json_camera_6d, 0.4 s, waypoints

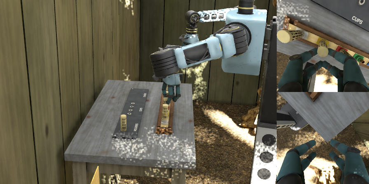R 287 -195 2134, -1 94 35, -66 -27 70, 34, tips 18 -25 131, 19 25 131, -19 25 131, -19 -26 131. L 147 36 1748, -2 94 35, -29 -34 89, 15, tips 18 15 129, 19 -16 130, -19 -5 126, -19 4 126. Base. Camera 734, 1 -94 -35
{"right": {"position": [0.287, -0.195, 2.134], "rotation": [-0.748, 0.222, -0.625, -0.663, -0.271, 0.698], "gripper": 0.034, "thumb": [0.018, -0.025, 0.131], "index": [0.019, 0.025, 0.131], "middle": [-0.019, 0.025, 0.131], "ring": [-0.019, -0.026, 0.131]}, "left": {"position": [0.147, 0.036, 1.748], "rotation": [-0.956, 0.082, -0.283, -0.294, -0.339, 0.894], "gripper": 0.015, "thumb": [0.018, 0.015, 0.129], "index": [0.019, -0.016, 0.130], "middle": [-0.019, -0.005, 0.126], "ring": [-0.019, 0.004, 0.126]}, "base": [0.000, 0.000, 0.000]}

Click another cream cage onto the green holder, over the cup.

{"right": {"position": [0.285, -0.195, 2.134], "rotation": [-0.748, 0.224, -0.625, -0.663, -0.268, 0.698], "gripper": 0.035, "thumb": [0.018, -0.025, 0.131], "index": [0.019, 0.025, 0.131], "middle": [-0.019, 0.025, 0.131], "ring": [-0.019, -0.025, 0.131]}, "left": {"position": [0.147, 0.039, 1.748], "rotation": [-0.956, 0.099, -0.276, -0.293, -0.337, 0.895], "gripper": 0.000, "thumb": [0.019, -0.010, 0.117], "index": [0.019, 0.023, 0.105], "middle": [-0.019, 0.021, 0.108], "ring": [-0.019, -0.022, 0.108]}, "base": [0.000, 0.000, 0.000]}
